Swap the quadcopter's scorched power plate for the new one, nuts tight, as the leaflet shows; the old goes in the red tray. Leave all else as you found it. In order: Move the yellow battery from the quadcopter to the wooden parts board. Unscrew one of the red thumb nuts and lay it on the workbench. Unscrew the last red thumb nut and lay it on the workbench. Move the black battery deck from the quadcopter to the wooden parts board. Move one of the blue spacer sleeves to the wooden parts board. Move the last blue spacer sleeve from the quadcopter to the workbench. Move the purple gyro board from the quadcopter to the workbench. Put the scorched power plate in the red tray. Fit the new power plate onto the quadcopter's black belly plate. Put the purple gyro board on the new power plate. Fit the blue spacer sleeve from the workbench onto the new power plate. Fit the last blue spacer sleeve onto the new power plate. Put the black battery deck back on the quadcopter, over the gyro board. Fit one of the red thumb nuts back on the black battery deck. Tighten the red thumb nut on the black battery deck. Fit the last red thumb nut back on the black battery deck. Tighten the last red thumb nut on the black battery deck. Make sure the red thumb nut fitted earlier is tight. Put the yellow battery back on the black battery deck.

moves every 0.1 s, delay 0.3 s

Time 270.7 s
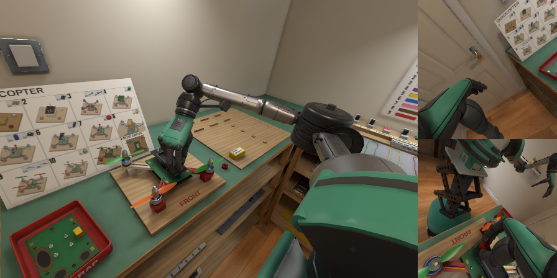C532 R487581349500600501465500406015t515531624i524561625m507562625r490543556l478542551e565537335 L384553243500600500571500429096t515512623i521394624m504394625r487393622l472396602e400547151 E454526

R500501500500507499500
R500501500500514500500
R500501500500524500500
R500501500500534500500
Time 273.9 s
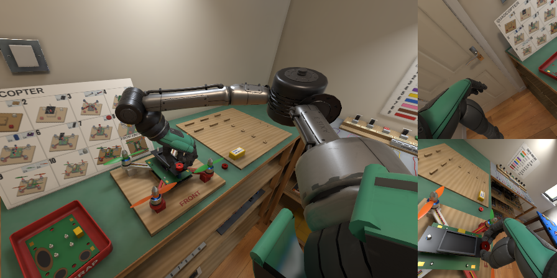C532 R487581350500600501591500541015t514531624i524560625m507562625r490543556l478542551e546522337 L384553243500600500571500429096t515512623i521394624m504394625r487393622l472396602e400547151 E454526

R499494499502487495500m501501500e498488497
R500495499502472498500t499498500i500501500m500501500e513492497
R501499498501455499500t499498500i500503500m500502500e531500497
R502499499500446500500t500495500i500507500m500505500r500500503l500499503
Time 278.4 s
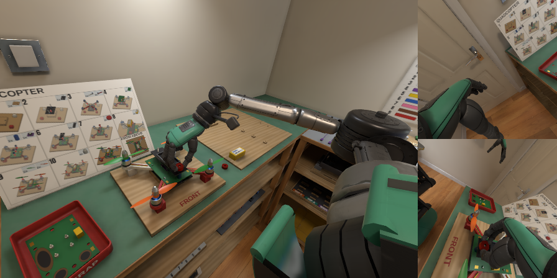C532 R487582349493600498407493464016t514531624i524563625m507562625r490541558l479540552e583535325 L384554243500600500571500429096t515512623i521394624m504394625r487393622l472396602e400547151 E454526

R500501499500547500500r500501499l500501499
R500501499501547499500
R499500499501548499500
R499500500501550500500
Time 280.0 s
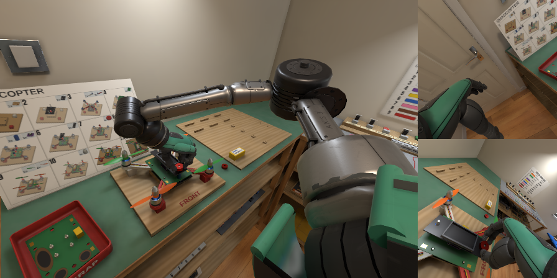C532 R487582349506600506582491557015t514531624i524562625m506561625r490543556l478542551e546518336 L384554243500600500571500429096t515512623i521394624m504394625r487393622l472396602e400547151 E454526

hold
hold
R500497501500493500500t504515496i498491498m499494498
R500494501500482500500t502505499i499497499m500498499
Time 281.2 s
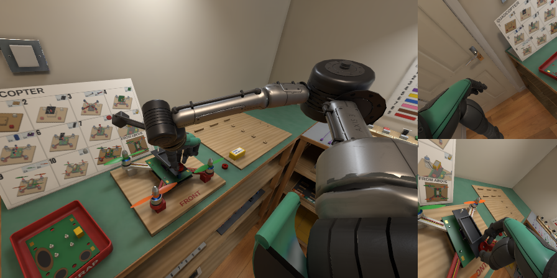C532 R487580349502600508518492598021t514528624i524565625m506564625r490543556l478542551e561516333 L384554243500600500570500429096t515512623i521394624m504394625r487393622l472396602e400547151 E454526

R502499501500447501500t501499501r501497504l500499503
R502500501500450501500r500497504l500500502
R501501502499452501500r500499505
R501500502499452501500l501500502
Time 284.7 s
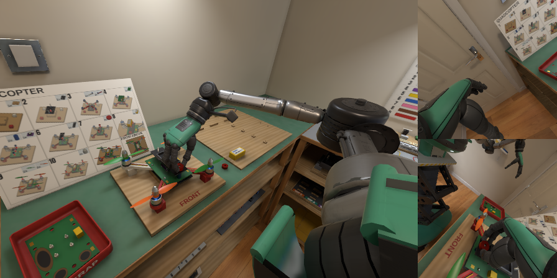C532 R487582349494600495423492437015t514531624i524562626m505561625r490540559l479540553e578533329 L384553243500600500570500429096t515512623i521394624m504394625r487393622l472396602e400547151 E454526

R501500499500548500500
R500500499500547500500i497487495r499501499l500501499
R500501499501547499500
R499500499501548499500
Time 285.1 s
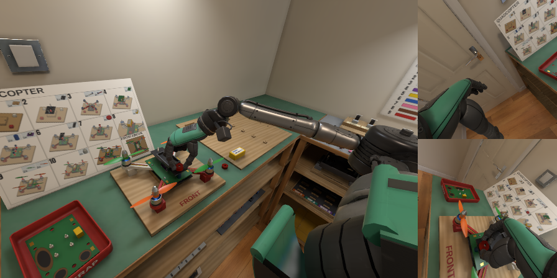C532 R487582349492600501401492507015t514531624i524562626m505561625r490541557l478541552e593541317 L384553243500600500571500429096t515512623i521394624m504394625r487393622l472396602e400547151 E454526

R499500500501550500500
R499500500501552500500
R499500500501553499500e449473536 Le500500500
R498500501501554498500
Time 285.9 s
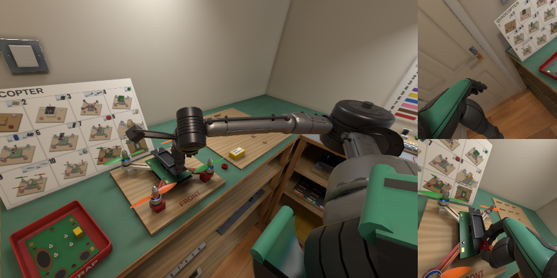C532 R487582349498600508496492600015t514531624i524562625m505560625r490542556l478542551e574531331 L384553243499600500571500429096t515512623i521394624m504394625r487393622l472396602e400547151 E454526

R499500501500545498500e455471498
R499500501500536498500e468481497
R499500501500526498500
R499500501500516499500
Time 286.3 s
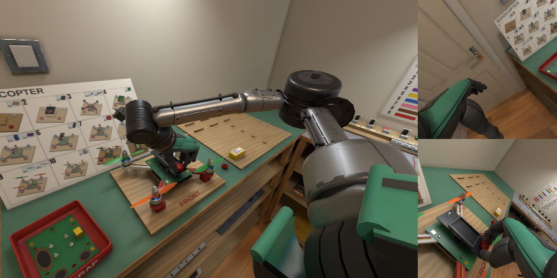C532 R487582349504600507566492575015t513531624i524562625m505561625r490543556l478542551e550520336 L384553243499600500571500429096t515512623i521394624m504394625r487393622l472396602e400547151 E454526

R499500501500508499500t506522492
hold
hold
R500497501500492500500t505517495i498489497m500493497
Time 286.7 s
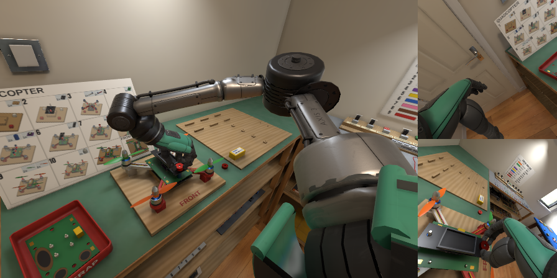C532 R487581349508600505590491543015t513531624i524562625m505561625r490543556l478542551e541516336 L384553243500600500571500429096t515512623i521394624m504394625r487393622l472396602e400547151 E454526

R500494501500481500500t502507499i499496499m500497499e511494498
R501494501500466500500t499499500i500500499m500501500e523493497
R501495500500453500500t499499500i500501500e535497496
R501498499500446499500t499499499i500503500m500503500e547505495
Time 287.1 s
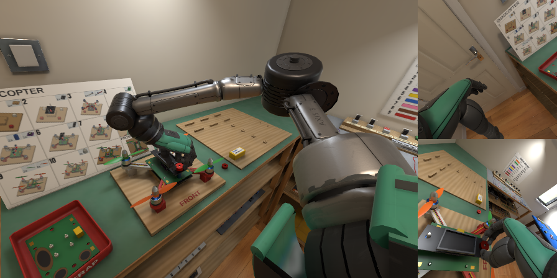C532 R487581349508600505589491544015t514531624i524563626m505561625r490543556l478542551e541516336 L384553243500600500571500429096t515512623i521394624m504394625r487393622l472396602e400547151 E454526

R502500499500444499500t499498499i500504500m500503500
R501501499499444500500t500495500i500505500m500506500r500499501l500500501e566539489
R502500500500444500500t500494500i500505500m500506500r500498504l500498504
R504499501501445500500t501496500m501504500r500497505l501497504
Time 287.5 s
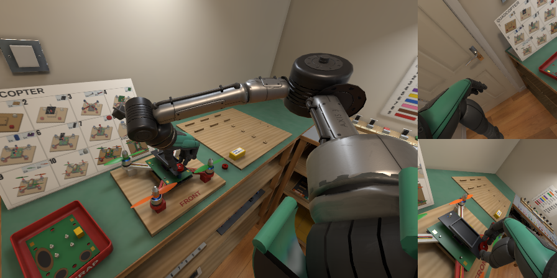C532 R487580349504600508547491588018t514529625i523564626m505562625r490543556l478542551e555515334 L384554243500600500571500429096t515512623i521394624m504394625r487393622l472396602e400547151 E454526

R503499500500445501500r500499506l501499503
R502500501500447501500t501500500l501498503
R501501502500450501500r500500502l501499503
R501500502500451500500r500500502l501499503
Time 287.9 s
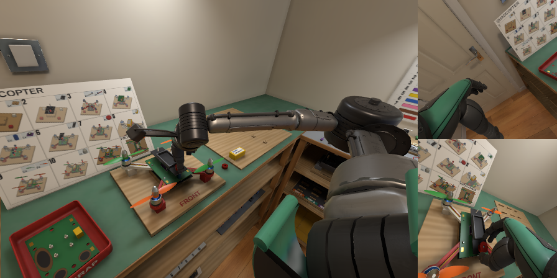C532 R487580349498600508469492595030t514524624i523569625m505569625r490541559l478540554e582532326 L384553243500600500570500429096t515512623i521394624m504394625r487393622l472396602e400547151 E454526

R501500502500452501500r500500502
R501500502499451501500r500500502
R500499502499450501500r500500502l500500501
R500499502498449501500
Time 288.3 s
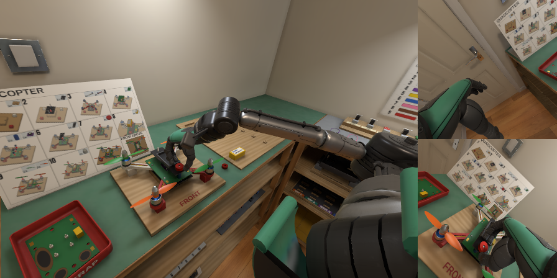C532 R487580349494600505413492548030t515524624i523570625m506569625r490540563l479539557e594543316 L384553243500600500571500429096t515512623i521394624m504394625r487393622l472396602e400547151 E454526

R499500501498447500500
R499500501499445500500
R498499501499444500500
R498500500498448500500
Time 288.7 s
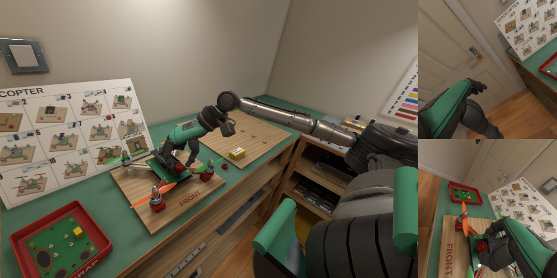C532 R487580349492600499403492479030t515524624i523570625m506569625r490540566l479539559e589539321 L384553243500600500571500429096t515512623i521394624m504394625r487393622l472396602e400547151 E454526

R498503499498461500500
R499505499499476500500
R500503500499489500500
R500501500
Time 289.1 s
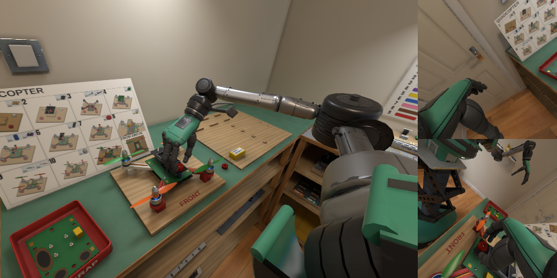C532 R487580350495600494445493417030t515524624i523570625m506569625r490540566l479539559e570529332 L384553243500600500571500429096t515512623i521394624m504394625r487393622l472396602e400547151 E454526

hold
hold
Rt500503500i500496500m500497500
Rt500509500i500491500m500495500
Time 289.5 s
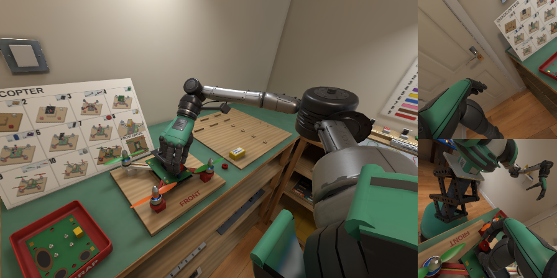C532 R487582350497600492465491407030t515524624i523570625m506569625r490540566l479539559e563528335 L384553243500600500571500429096t515512623i521394624m504394625r487393622l472396602e400547151 E454526

Rt500509500i500495500
Rt500504500i500495500m500495500
Rt500498500i500499500m500495500
Rt501506498i500496499m500498499
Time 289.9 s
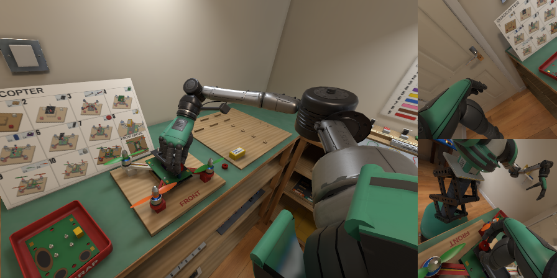C532 R487582349497600492465491407021t515528624i523564626m506565625r490540566l479539559e563528335 L384553243500600500571500429096t515512623i521394624m504394625r487393622l472396602e400547151 E454526

Rt502515496i499493498m500496498r500500497l500501498
Rt502523492i499490496m500494496l501500497
R501499500500502500500m500493497r500500497l501501497
R501499499500508500500t503521493i498489496m499492497r500500497l501501497
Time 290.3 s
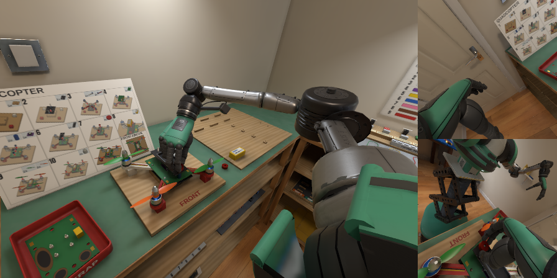C532 R487582349497600492465491407019t515529624i524563625m506562625r490540566l479539559e563528335 L384553243500600500571500429096t515512623i521394624m504394625r487393622l472396602e400547151 E454526

R501499499501516500500r500500497
R501499499501526500500r500500497l500500498
R501499499500535500500r500501497l500500498
R502499499500545500500
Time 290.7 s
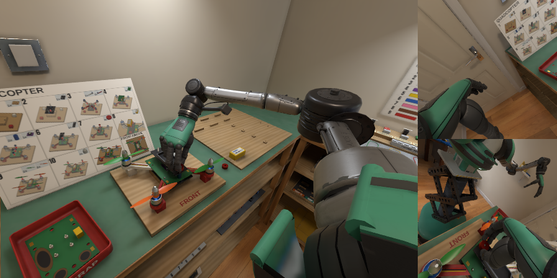C532 R487582349496600492457492410016t514532624i524563625m506562625r490540562l479540555e565529334 L384553243500600500571500429096t515512623i521394624m504394625r487393622l472396602e400547151 E454526

R502499499500551500500
R501499499501553500500i498488496r500501498l500501498
R501499499501553500500
R500499499501551501500e524518476
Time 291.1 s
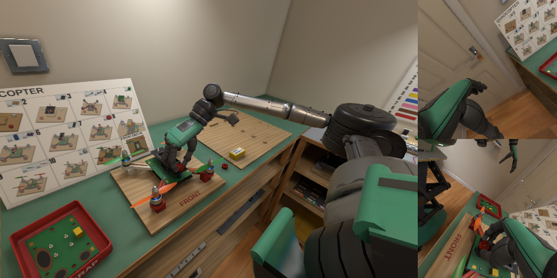C532 R487582349494600496416492446016t514532624i523563625m506562625r490541558l479540553e579533328 L384553243500600500570500429096t515512623i521394624m504394625r487393622l472396602e400547151 E454526

R500500499501548501500r499501499l500501499
R500500499501547500500
R500500499500547500500
R499500500501548500500
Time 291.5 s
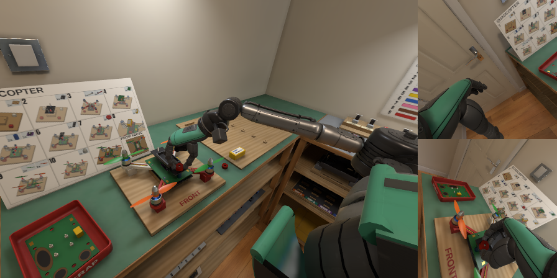C532 R487582349492600502402492518015t514532624i523563625m506562625r490542557l478541551e593541317 L384553243500600500570500429096t515512623i521394624m504394625r487393622l472396602e400547151 E454526

R499500500501550500500
R498500500501552499500e460476534
R498500501501553499500e447468537 Le501496497
R498500501501554499500
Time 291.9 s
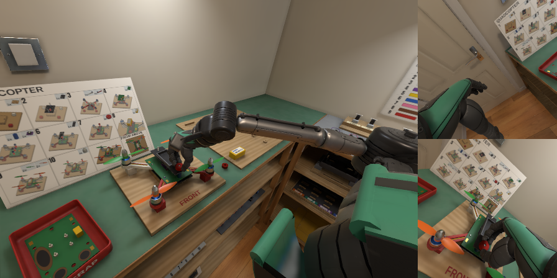C532 R488582349494600506436491576015t514532624i523563625m506561625r489543556l478542551e593540317 L384553243500600500570500429096t515512623i521394624m504394625r487393622l472396602e399547151 E454526

R499500502501555498500
R498500502500555498500
R498500502500554498500t505520493e439481512
R498500501500550498500e447474504 Le500503501
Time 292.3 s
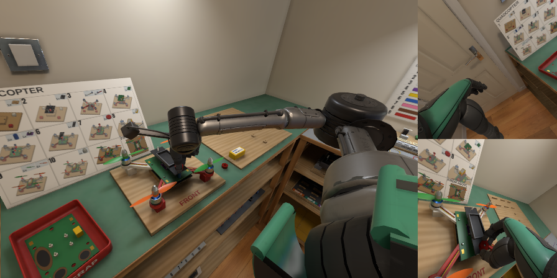C532 R487581349499600509507491599015t514531624i523563625m506561624r489543556l478542551e574529331 L384553242500600500571500429096t515512623i521394624m504394625r487393622l472396602e400546151 E454526

R499500501501544498500e457472498
R499499501501535499500e470482497
R499499502500526499500e480488497
R499500502500516499500
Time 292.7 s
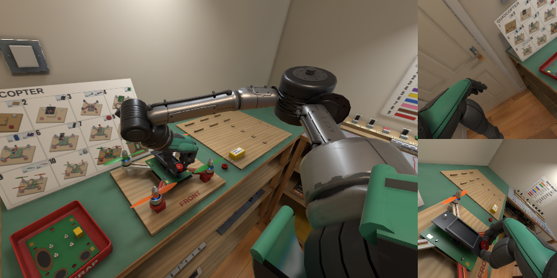C532 R487582349506600506573492568015t513531624i523562625m505561624r489543556l478542551e549521337 L384553243499600500571500429096t515512623i521394624m504394625r487393622l472396602e400547151 E454526

hold
hold
hold
R500496501499492500500t503510497i499494498m500496498
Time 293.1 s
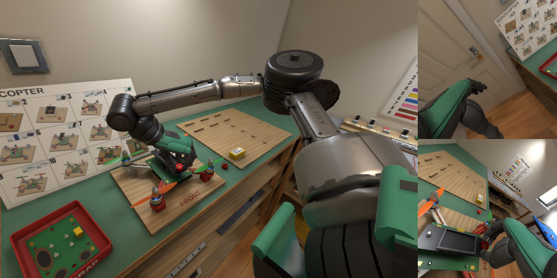C532 R487582349508600505591491541015t513532624i523563625m505561625r489543556l478542551e540515336 L384553243500600500571500429096t515512623i521394624m504394625r487393622l472396602e400547151 E454526

R500493501499482500500t501500500i500499500m500499500
R500494501500466500500t499499500i500501500m500501500e522493497
R501497500500453500500t499499500i500502500m500502500e535496496
R502499499500446500500t499498500i500503500m500503500
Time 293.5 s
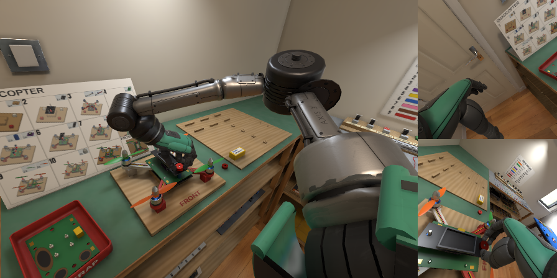C532 R487581349508600504587491548016t514531624i523563625m505561625r489543556l478542551e541515335 L384553243500600500570500429096t515512623i521394624m504394625r487393622l472396602e400547151 E454526

R502500498500444500500t500497500i500503500m500504500
R502500499500444500500t500495500i500504500m500505500r500499502l500499503e565540489
R502500500500445500500t501496500m501504500r500498506
R503500501500445500500i501502500l501498506
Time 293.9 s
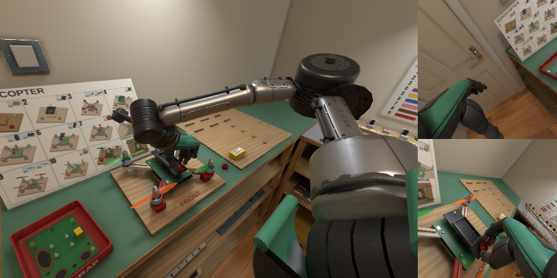C532 R487580349503600508538491592020t513529624i523565625m505564625r489543556l478542551e555515334 L384554243500600500571500429096t515512623i521394624m504394625r487393622l472396602e400547151 E454526

R502500500500445501500t501499500m501502500l501499503
R502500501500447501500r500500502
R502500501500450501500r500500502l500500502e529523474
R502500502499452501500
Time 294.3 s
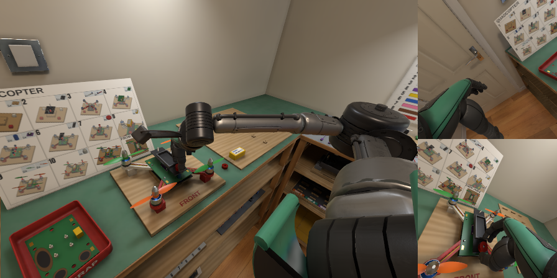C532 R487580349498600508459492591029t514525624i524569625m506568625r490541562l478540555e581532326 L384553243500600500570500429096t515512623i521394624m504394625r487393622l472396602e400547151 E454526

R501500502499452501500i500501500r500500502
R500499502499452501500r500500502l500500502
R500499502499452501500
R500500502499451501500l501500501
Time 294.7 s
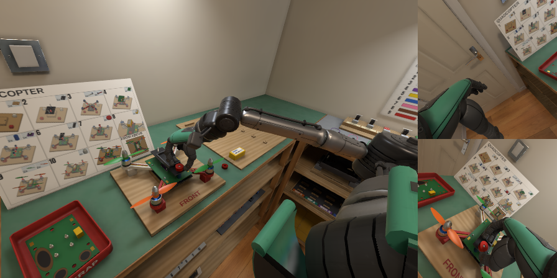C532 R487580349494600504409493541029t514525624i524569625m507569625r490541564l478540558e594543316 L384553243500600500571500429096t515512623i521394624m504394625r487393622l472396602e400547151 E454526

R500500502498448501500
R499499501498445500500
R498499501499444500500e450474530
R498500500499448500500
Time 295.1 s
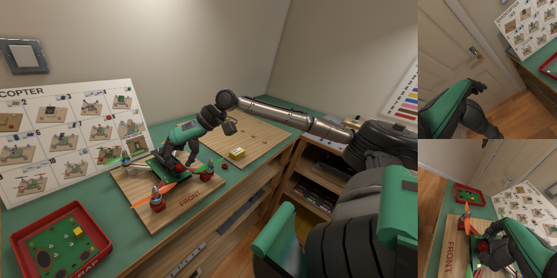C532 R487581349493600499404493471030t514524624i524570625m507569625r490541566l478540559e589539321 L384553243500600500571500429096t515512623i521394624m504394625r487393622l472396602e400547151 E454526

R498503500498460500500
R499506499498475500500e471493511
R500504499499488500500
hold
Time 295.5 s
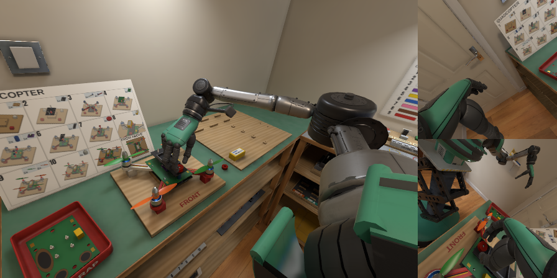C532 R487581350496600494450493413030t514524624i524570625m507569625r490541566l479540559e571530332 L383554243500600500571500429096t515512623i521394624m504394625r487393622l472396602e400547151 E454526

hold
hold
Rt501502500i500497500m500498500
Rt501508500i500492500m500492500
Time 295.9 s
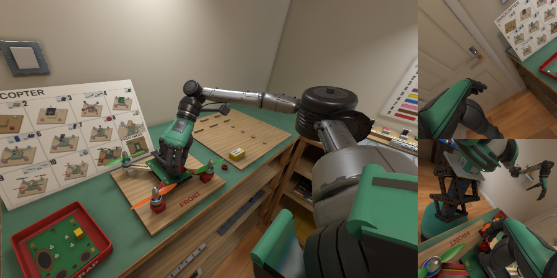C532 R487583350497600492465492407030t514524624i524570625m507569625r490541566l479540559e563528335 L383554243500600500571500429096t515512623i521394624m504394625r487393622l472396602e400547151 E454526

Rt501502500i500499500m499500500
Rt501509498i499497499m500497499r500500499l500500499
Rt501515496i499495498m500495498r500500497l500500497
Rt502519494i499492498m500492497
Rr500500497
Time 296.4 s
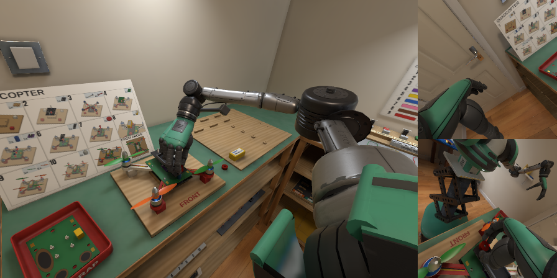C532 R487583350497600492465492407023t515528624i524565625m506566625r490541566l479540559e563528335 L383554243500600500571500429096t515512623i521394624m504394625r487393622l472396602e400547151 E454526

Rt502518494i499491498m499492498r500500497l501501498
R500499500500501500500l501501498
R500499500500507500500r500500497l501501498
R500500500500515500500m500493497l500500498
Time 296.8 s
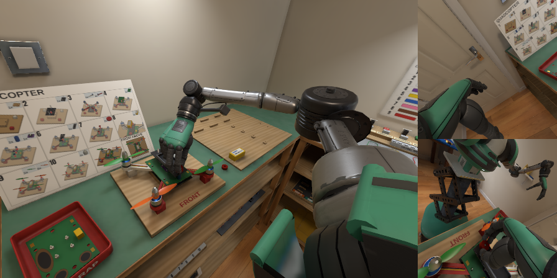C532 R487583350497600492465492407017t515532623i524564625m506564624r490540562l479540556e563528335 L383554243500600500571500429096t515512623i521394624m504394625r487393622l472396602e400547151 E454526

R501500500501526500500r500501497l500500498
R501500499501535500500
R501500499500544500500i498491497r500501498l500501498
R501500499500550500500
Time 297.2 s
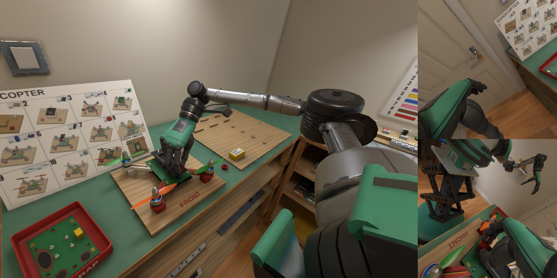C532 R487583350496600493451492413016t515532623i524563625m506563624r490540559l479541553e566529334 L383554243500600500571500429096t515512623i521394624m504394625r487393622l472396602e400547151 E454526

R501500499501553500500e542525471
R501500499501553500500r500501499
R500500500500551501500e524521476
R500500500500548500500
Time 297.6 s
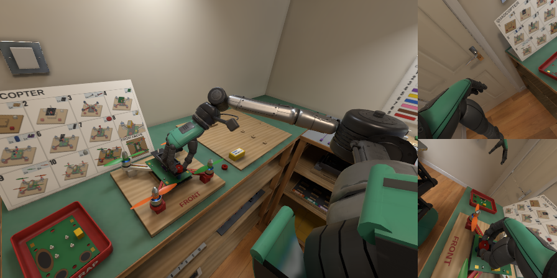C532 R487583350493600497408492461016t515532623i524564625m506563624r490541557l478542551e583535326 L383554243500600500571500429096t515512623i521394624m504394625r487393622l472396602e400547151 E454526

R500500500500547500500
R500500500500547500500
R499500500501548500500
R499500501501550500500
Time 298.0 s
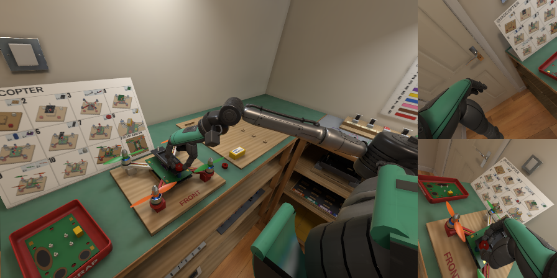C532 R488582349493600503406492532016t515532623i524564625m506563624r490542556l478542551e594542316 L384553243500600500570500429096t515512623i521394624m504394625r487393622l472396602e399547152 E454526

R498501501501552500500e462476533
R498501501500553499500e448467536 Le501497498
R498500502500554499500
R499500502500555498500
